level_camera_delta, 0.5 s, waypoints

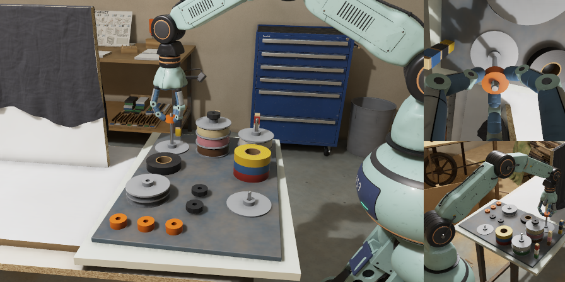R -112 384 1045, 1 100 0, -37 0 -93, 29, tips 0 -22 146, 20 11 146, -20 11 146. Base. Camera 554, 1 41 91, 100 -2 0

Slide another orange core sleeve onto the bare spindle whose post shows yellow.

R500566500500500500485t500509497i486493494m513495494
